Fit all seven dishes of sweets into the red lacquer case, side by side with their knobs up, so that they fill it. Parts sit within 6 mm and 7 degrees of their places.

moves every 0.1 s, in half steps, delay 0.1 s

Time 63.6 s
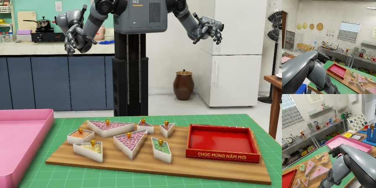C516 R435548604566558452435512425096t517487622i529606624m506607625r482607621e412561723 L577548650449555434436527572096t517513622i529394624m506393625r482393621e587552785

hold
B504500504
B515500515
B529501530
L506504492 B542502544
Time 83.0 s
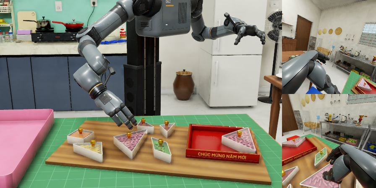C516 R487604515553582520536499407032t516523623i526571625m506571625r487540567e440542613 L629548644474555421415527546096t517513622i529394623m506393625r482393621e593552774

hold
hold
R498512498t500501500i500499500m500498500
R498522496t500505500i500495500m500494500
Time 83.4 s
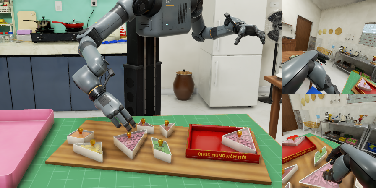C516 R486605515553583520536500407032t516523623i526571625m506571625r487540567e441542613 L629548644474555421415527546096t517513622i529394623m506393625r482393621e593552774

R498532496
R498534498t500505500i500495500m500494500
R500528500t500504500i500495500m500494500
R500520500t500504500i500495500m500494500
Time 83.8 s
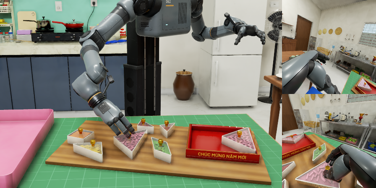C516 R486612515553582520536500407021t516528623i525566625m506565625r487540567e444545611 L629548644474555421415527546096t517513622i529394623m506393625r482393621e593552774

R500510500t500504500i500495500m500494499
Rt500504500i500495500m500494500
Rt500499500i500495500m500495500
Ri500495500m500501500
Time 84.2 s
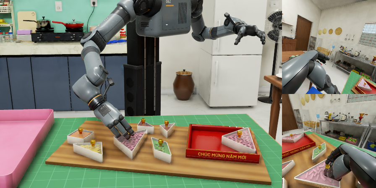C516 R486613515553582520536499407012t516531624i525560625m506558625r487540567e445546611 L629548644474555421415527546096t517513622i529394623m506393625r482393621e593552774

Rt501507498i500497499m500497498
Rt502522494i499492497m500492496r500500498
Rt504533487i499487494m500486493r500500497
Rt505535484i499484492m500484492
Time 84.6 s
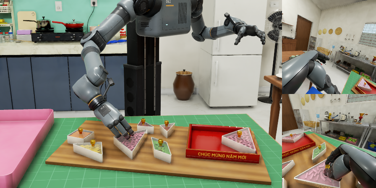C516 R486614515553583520536499407009t516532623i524558625m506557624r487540566e445546611 L629548644474555421415527546096t517513622i529394623m506393625r482393621e593552774

Ri499482492m500484492r500500497
Rt505532485r500500497
R500500500
R500488500r500500497
R500472500
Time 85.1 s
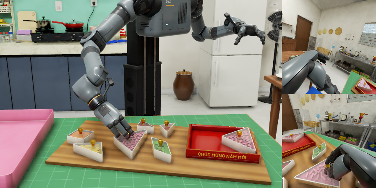C516 R486614515553583520536500407007t516534623i525559624m506557624r487540562e445546611 L629548644474555421415527546096t517513622i529394623m506393625r482393621e593552774

R500442500t504529487i499483493m500485493r500500497
R504422500t505532485i498481492m500484492r500501497
R522420497500504500500
R542432494500512500500e474466505
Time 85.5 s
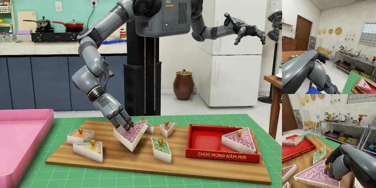C516 R486603515553583520536500407007t516534623i525559625m506557624r487541558e440542613 L629548644474555421415527546096t517513622i529394623m506393625r482393621e593552774

R556458493500524500500r500501499
R562482493500532500500
R564494495500536498500
R564496495500538496500
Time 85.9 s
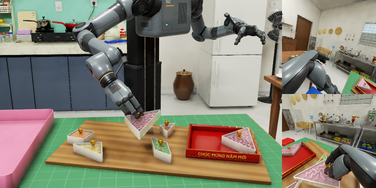C516 R497594513554583511520500402007t516534623i525559625m506557624r487542557e436536614 L629548644474555421415527546096t517513622i529394623m506393625r482393621e593552774

R564496493498540498500
R564496491498540498500
R564498491498540498500
R564498491498540500500
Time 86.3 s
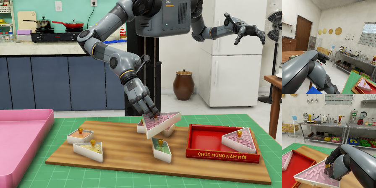C516 R511593511556583495492500400007t516534623i525559625m506556624r487542557e442547617 L629548644474555421415527546096t517513622i529394623m506393625r482393621e593552774

R566498493500540500500
R564498493500540498500
R564500491500540498500
R566500491500540500500
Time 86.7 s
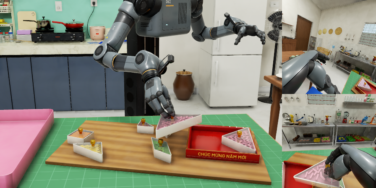C516 R525593509553582479463500407007t516534623i525559625m506557624r487542557e460563618 L629548644474555421415527546096t517513622i529394623m506393625r482393621e593552774

R566502491500540500500
R566502493500538500500
R566500493500538500500
R566500491500540500500
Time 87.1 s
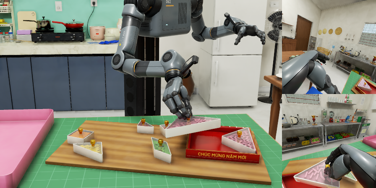C516 R539594506544582465438500422007t516534623i525559625m506557624r487542557e481569615 L629548644474555421415527546096t517513622i529394623m506393625r482393621e593552774

R566500491500540500500
R568500491500538500500
R570502491500534500500
R568506491500530500500
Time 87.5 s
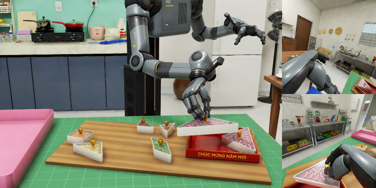C516 R553594504532582453417500444007t516534623i525559625m506556624r487542557e502568610 L629548644474555421415527546096t517513622i529394623m506393625r482393621e593552774

R550512492500520500500
R530516495
R512510499
hold
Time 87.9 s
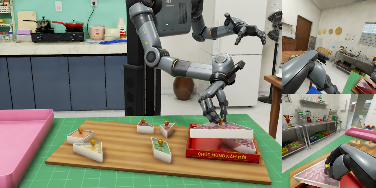C516 R564597502524582449410499457007t516534623i525559625m506556624r487542557e516562605 L630548644474555421415527546096t517513622i529394623m506393625r482393621e593552774

R500498502500500500500
hold
R500498502
R500500502
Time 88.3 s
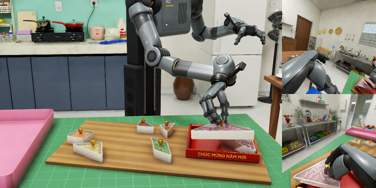C516 R564597502524582449410500457007t516534623i525559625m506556624r487542557e517562605 L629548644474555421415527546096t517513622i529394623m506393625r482393621e593552774

R500510498504500506500
R502518496505498512500
R504524498504498510500
R502528500
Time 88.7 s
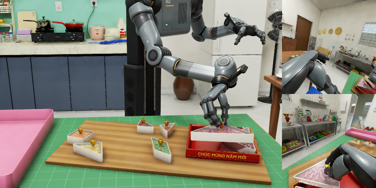C516 R564600502521585451410496456007t516534623i525559625m506556624r487542557e519560604 L629548644474555421415527546096t517513622i529394623m506393625r482393621e593552774

R502528500
R502528500
R504528498
R504528498t503524490i499485494m500488494r500501500
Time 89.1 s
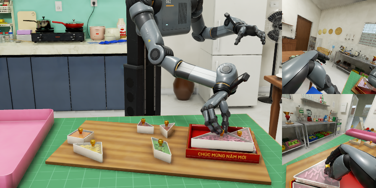C516 R565607502519585451410495456007t516534623i525559625m506556624r487542557e520559603 L629548644474555421415527546096t517513622i529394623m506393625r482393621e593552774

R504522498t501509497i500495498m500496498r500501500
R502514500t500499500i500501500m500501500r500499500
R502506500t500499500r500499500
Rt500499500i500502500m500502500
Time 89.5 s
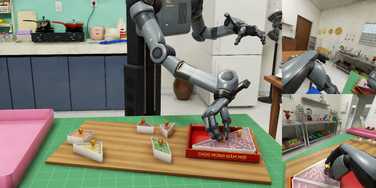C516 R566612501519585451410495456010t516532623i525560625m506557625r486543557e522558603 L629548644474555421415527546096t517513622i529394623m506393625r482393621e593552774

Rt500499500i500502500m500502500
Rt500495500i501505500m500507500r500500502
R498502500t500492500i501508500m500512500r500499505
Rt500494500i501506500m500510500r500499507
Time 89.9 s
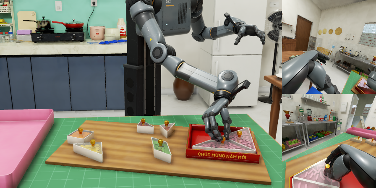C516 R566612501519585451410495456015t516530623i525563625m506561625r487542557e523558602 L629548644474555421415527546096t517513622i529394623m506393625r482393621e593552774

Rm500505500r500498506
Rm500500499r500499505
R500490500t501498500i500503500m500501500
R500470500
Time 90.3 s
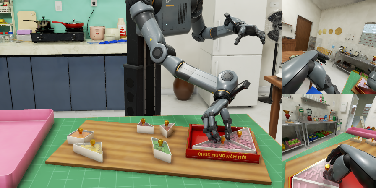C516 R566612501519585451410495456028t516524623i525569625m506570624r487540564e522558603 L629548644474555421415527546096t517513622i529394623m506393625r482393621e593552774

R490450502r500500501
R476438501e468514501
R450442502500502500500e452520504
R420458500
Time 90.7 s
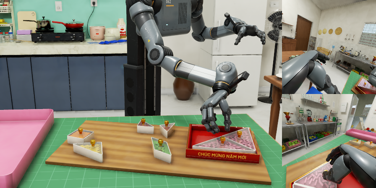C516 R564603501519585451410495456032t517523623i526571625m506571625r487540566e518560603 L630548644474555421415527546096t517513622i529394623m506393625r482393621e593552774

R400480501500502498500
R394494501498502498500
R392500501498504498500
R392502501498504498500
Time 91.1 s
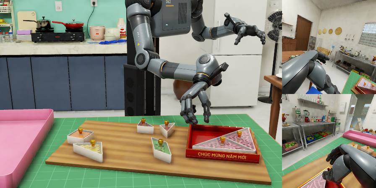C516 R544597501520585451410496457032t517523623i526571625m506571625r487540566e504566607 L629548644474555421415527546096t517513622i529394623m506393625r482393621e593552774

R392504501
R392502501498502498500e431508525
R392502501498504498500e433504525
R390502501498504498500e439502525
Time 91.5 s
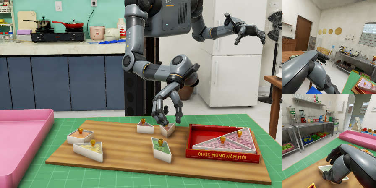C516 R520597501520584449409497459032t517523623i526572625m506571625r487540566e489569613 L629548644474555421415527546096t517513622i529394623m506393625r482393621e593552774

R392504501e443500527
R394502501498502498500e445496526
R394502501e447494526
R392502501498502498500e449492524
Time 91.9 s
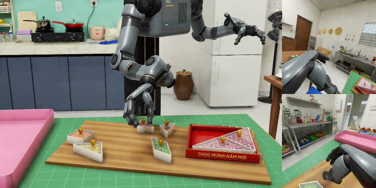C516 R496598501521583448408499461032t517523623i526572625m506571625r487540566e476569618 L629548644474555421415527546096t517513622i529394623m506393625r482393621e593552774

R392504501498504498500e453490522
R392508501e455488520
R398512501498502498500e461488516
R412520502e469490515
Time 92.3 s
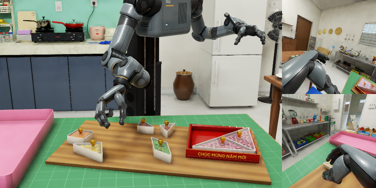C516 R473599501521582447407500463032t517523623i526572625m506571625r487540566e465567623 L629548644474555421415527546096t517513622i529394623m506393625r482393621e593552774

R434524501500502500500e480492509
R462528500
R484522499
R496510500
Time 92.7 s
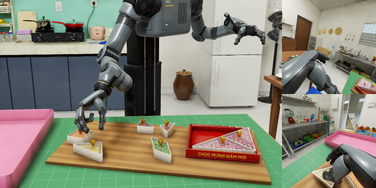C516 R458604501521582446407500464032t517523623i526572625m506571625r487540566e460565625 L629548644474555421415527546096t517513622i529394623m506393625r482393621e593552774

hold
hold
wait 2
R502500500
hold
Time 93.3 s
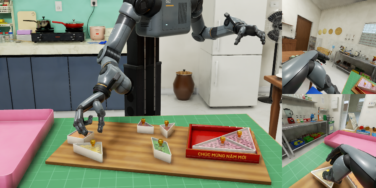C516 R457605501521582446407500464032t517523623i526572625m506571625r487540566e460565625 L629548644474555421415527546096t517513622i529394623m506393625r482393621e593552774

hold
hold
R500510502t500505500i499494500m500495500
R498522502
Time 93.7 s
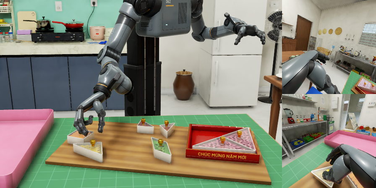C516 R457605501521582446407500464032t517523623i526571625m506571625r487540566e460565625 L629548644474555421415527546096t517513622i529394623m506393625r482393621e593552774

R498534502i499494500m500495500
R498538500t500504500i499493500m500495500
R500530500i499494500m500495500
R500520500t500503500i499493499m500495500
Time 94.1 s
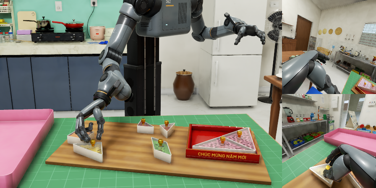C516 R457612501521582446407500464019t517528623i525563625m506564625r487540566e462566625 L629548644474555421415527546096t517513622i529394623m506393625r482393621e593552774

Rt500503500i499493499m500495500
Rt500504500i500498499m500495500
R502504502t500501500m500495500
Ri500498500m500499500
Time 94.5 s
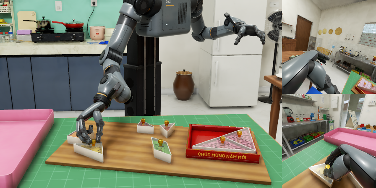C516 R457614501521582446407500464012t517531624i525559625m506559625r487540566e463567625 L629548644474555421415527546096t517513622i529394623m506393625r482393621e593552774

Rt501513496i499491498m500494497r500501499
Rt502525491i499485495m500489494r500500497
Rt504534485i498481492m500484491
Rm500485492r500500497
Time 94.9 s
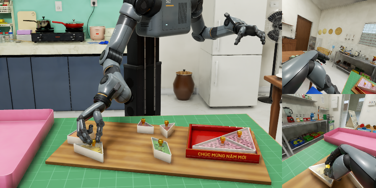C516 R457614501521582446407500464008t517533623i524558625m506557624r487540565e463567625 L629548644474555421415527546096t517513622i529394623m506393625r482393621e593552774

Ri498481491m500485492r500500497
Rr500500497
R500500500r500500497
R500488500
R498472500r500501497e488494501
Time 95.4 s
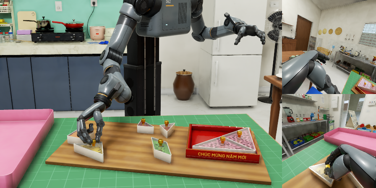C516 R457614501521582446407500464007t517534623i524558625m506557624r487540561e463567625 L629548644474555421415527546096t517513622i529394623m506393625r482393621e593552774

R500444500t504525490i499484494m500488495e480490503
R504426504t504522492i499486495m500489496r500501498e480490503
R520422509500498500500t504526490i499484494m500488495r500501499e486494507
R541434516500492500500t504529487i499482492m500486492r500501499e492498510
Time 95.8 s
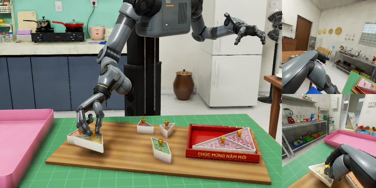C516 R457604501521582446407500464008t517533623i524558625m506557624r487541558e460565625 L629548644474555421415527546096t517513622i529394623m506393625r482393621e593552774

R565458525500482500500t504532485i498480491m500485491r500501499e491500522
R585480530500472500500r500501499e491502528
R591494532500464500500m500486492e489500530
R589498532500462500500e485498527
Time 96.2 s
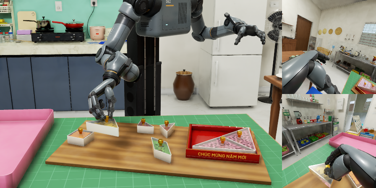C516 R471594506527582449412500453007t517533623i524557625m506557624r486542556e458565630 L629548644474555421415527546096t517513622i529394623m506393625r482393621e593552774

R589500532500462500500e485496521
R591500532500462500500e485494515
R591498532500460498500e483492511
R589498530500460498500e484490503
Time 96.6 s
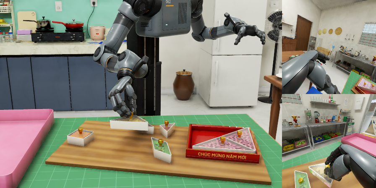C516 R491594514540582459429500430007t517533623i524558625m506557624r486543556e455565634 L629548644474555421415527546096t517513622i529394623m506393625r482393621e593552774

R589500530500462500500e486490497
R591500532500462500500e488490491
R591500532500462500500e489488485
R589498530500462500500
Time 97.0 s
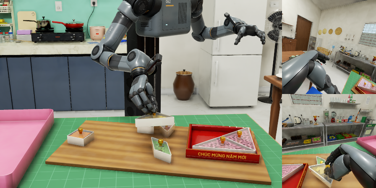C516 R511594521551582472452500412007t517534623i524558625m506557624r486543556e452563634 L629548644474555421415527546096t517513622i529394623m506393625r482393621e593552774

R591498530500460498500
R591498530500460498500
R591498530500462500500
R591500528500464500500e502488456
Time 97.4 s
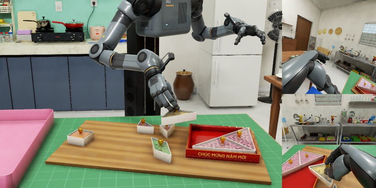C516 R531594529557582488479500402007t517534623i524558625m506557624r486543556e451561628 L629548644474555421415527546096t517513622i529394623m506393625r482393621e593551774

R585502528500470500500
R573506525500478500500
R551512518500488498500
R532518511500494498500
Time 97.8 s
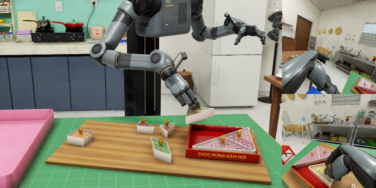C516 R549595535557582501502500400007t517534623i524558625m506557624r486543556e454560620 L629548644474555421415527546096t517513622i529394623m506393625r482393621e593552774

R514512505
hold
hold
hold
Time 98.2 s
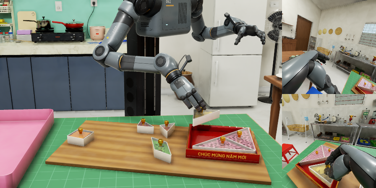C516 R553597537558581502504500400007t517534623i524558625m506557624r486543556e457561620 L629548644474555421415527546096t517513622i529394623m506393625r482393621e593552774

hold
R502508496498500504500
R502518492498500508500t506531486
R502524494
R500528498
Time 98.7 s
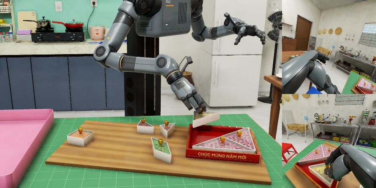C516 R554599536556583502504499400007t517533623i524558625m506557624r486543556e458562619 L629548644474555421415527546096t517513622i529394623m506393625r482393621e593552774

R500528500
R498530502
R498530504
R498530506t503524490i499485493m500490495
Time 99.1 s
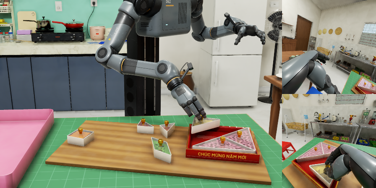C516 R554606536555583502504499400007t518533623i524558625m506556624r486543556e460563621 L629548644474555421415527546096t517513622i529394623m506393625r482393621e593552774

R498522504t501509497i500495498m500497498
R498516504t500499500i500501500m500501500
R498508502t500499500i500501500m500501500
R500504500t500498500i500501500m500501500
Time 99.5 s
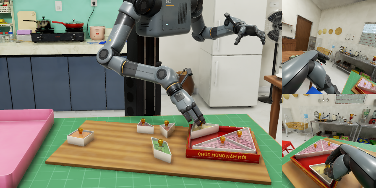C516 R553611536555583502504499400010t518532623i525559625m506558624r486543556e461565623 L629548644474555421415527546096t517513622i529394623m506393625r482393621e593552774

Rt501498500i500502500m500502500
R500500500t500495500i501507500m500506500r500499502
Rt500492500i501509500m500511500r500499505
Rt499495500m500508500r500497506
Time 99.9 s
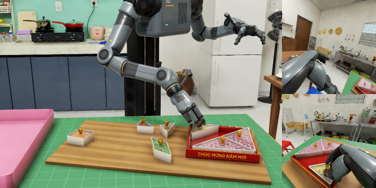C516 R553612537555583502504499400016t518529623i525562625m506560624r486543556e461565623 L629548644474555421415527546096t517513622i529394623m506393625r482393621e593552774

Rt499498500r500498507
R500498500m500502500r500499505
R500484500t500499500i500502499m500503500r500500504e492494494
R498466500e486488489
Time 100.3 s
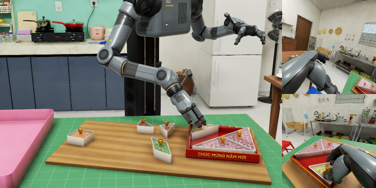C516 R553612537555583502504499400028t517524623i526569625m506569624r487540564e461565623 L629548644474555421415527546096t517513622i529394623m506393625r482393621e593552774

R490450494500504502500i500502500e484486489
R479442483500510500500t500499500e484488491
R459452466500520498500
R442468451500528498500
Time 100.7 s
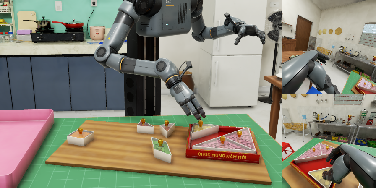C516 R551602535555583499501499400032t517523623i526571625m506571624r487540566e458562621 L629548644474555421415527546096t517513622i529394623m506393625r482393621e593552774

R431484441500532498500
R427496437500534498500
R427502437500534498500e512506499
R429504437500534498500e514504493
